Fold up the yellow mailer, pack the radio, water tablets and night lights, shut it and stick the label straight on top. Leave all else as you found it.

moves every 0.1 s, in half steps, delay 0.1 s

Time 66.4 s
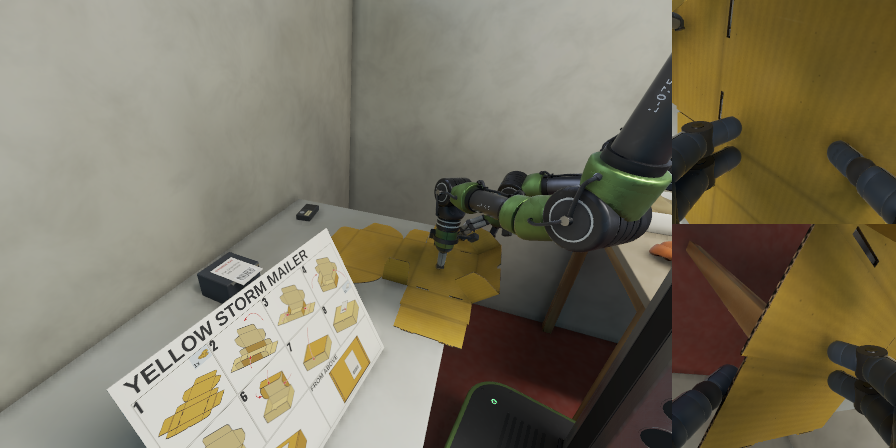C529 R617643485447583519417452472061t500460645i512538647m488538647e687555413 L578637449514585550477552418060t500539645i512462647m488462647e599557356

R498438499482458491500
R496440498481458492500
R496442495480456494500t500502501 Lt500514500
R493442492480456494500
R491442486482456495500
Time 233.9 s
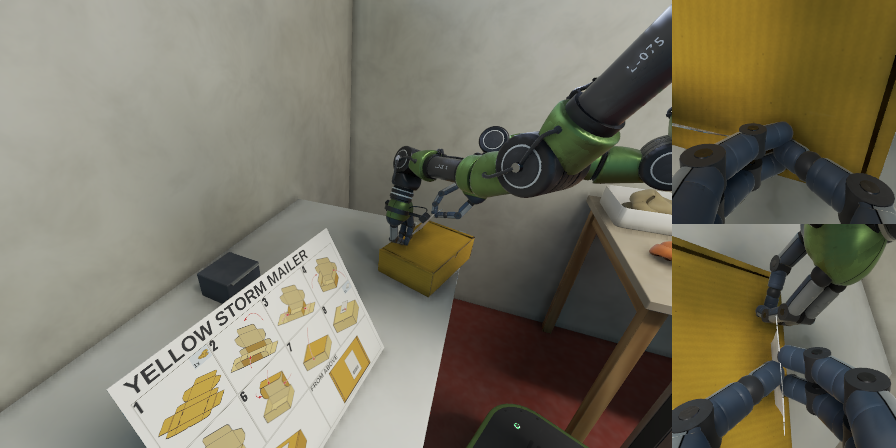C529 R572603452423564504447432551000t500491645i512504646m488504646e676553408 L547623446519596521434528430000t500502643i512497646m488496646e582541371

R530546468513500513500
R529544472511500510500
R520532479
hold
hold
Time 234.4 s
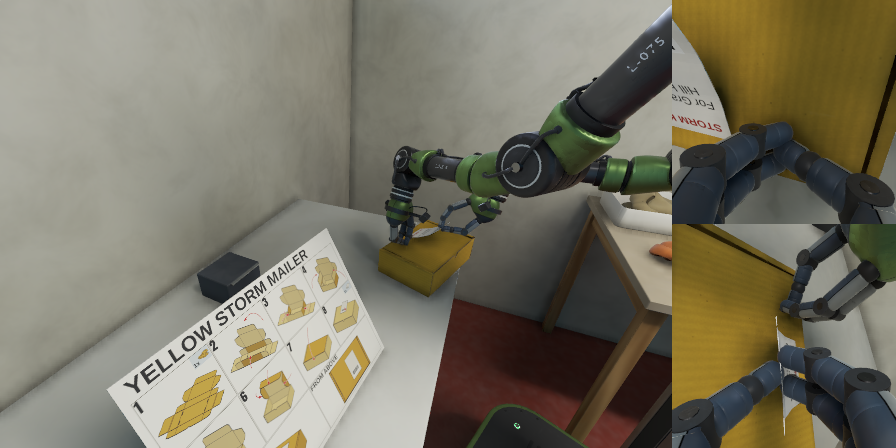C529 R578612447418556509453424545000t500491645i512504646m488504646e685553401 L547623446519596521434528430000t500502643i512497646m488496646e582541371

hold
hold
R506512494503500503500 L501488496
R510524489506500506500m500492497 L506472500
R513532487508500507500 L531458521500502500500t500493496
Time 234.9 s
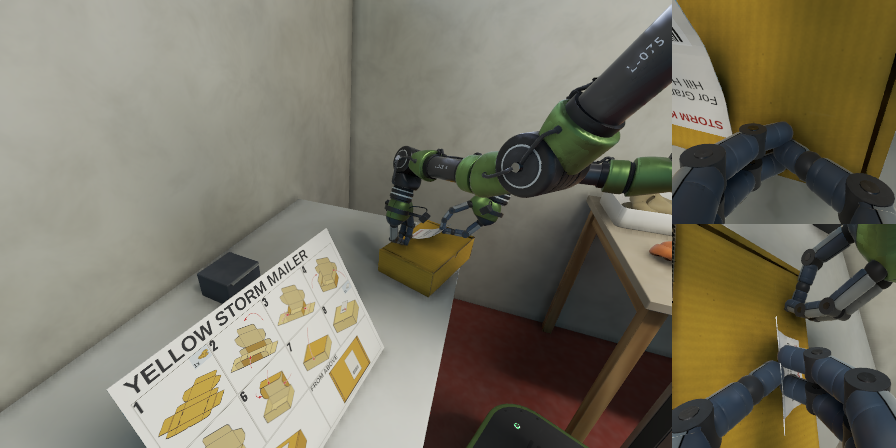C529 R578613447417555510454423544000t500491645i512504646m488504646e686553401 L547623445519596520435528430000t500502643i512497646m488496646e582541370

R512532489508500507500 L561456544500504500500m500508497
R511528493506500506500 L586476563
R508524494504500506500 L591498567t500492496m500508496
R506518496 L570510549m500508496
R503512497503500503500 L540510526
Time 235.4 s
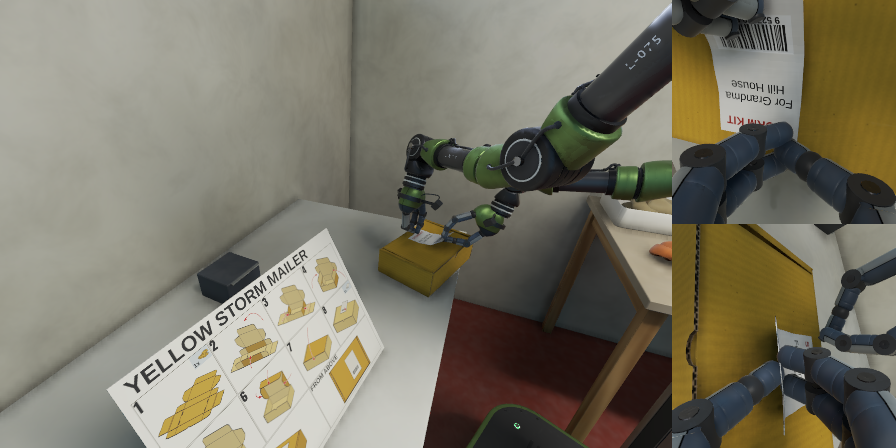C529 R580619445415551512458419541000t500491645i512504646m488504647e689552399 L558618454519596520433527431000t500502643i512497646m488497646e586539375

L514512509t500497499i500504498m500503498
L504518499t500501501i500501500m500501500
L501520498m500501500
L501518498t500501500i500501500m500501500
L500516500t500501500i500501499m500500499
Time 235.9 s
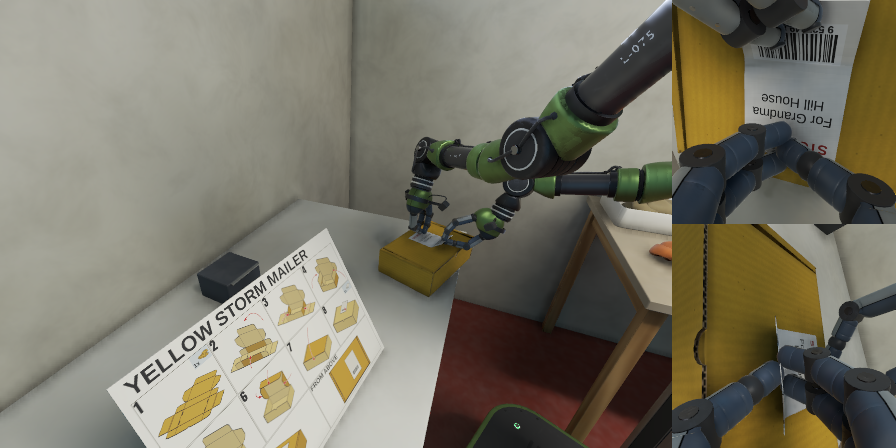C529 R580621445414550513459418540000t500491645i512504646m488504647e689552399 L563621458519596520433528431000t500503644i512496647m488496646e587537379

L501514498
Lm500501499
Lt500498499i500503499m500503499
L501504496t500494497i500506497m500507497
Lt500491496i500509496m500509496
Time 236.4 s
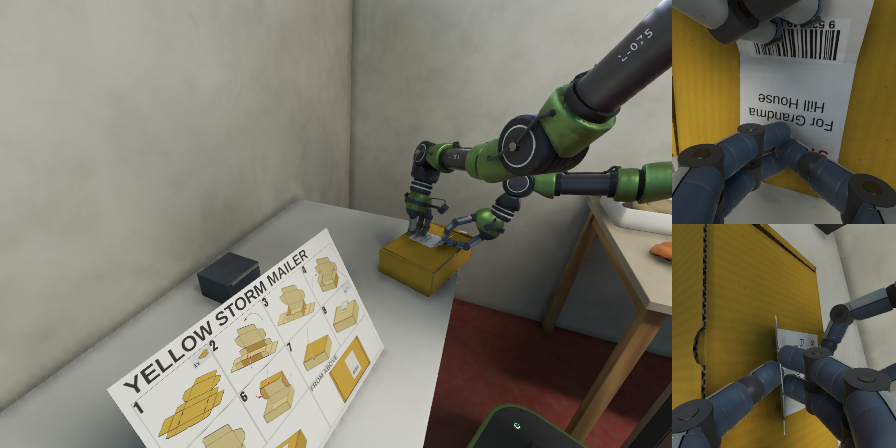C529 R580621445414550513459418540000t500491645i512504646m488504647e689552399 L563623458519596520433528431000t500503643i512496646m488496646e586536380

hold
hold
Rt500505498i500496498m500496498
Rt500501500i500499500m500500501 Lt500492496i500509496m500509496
Rt500498500i500502500m500502500
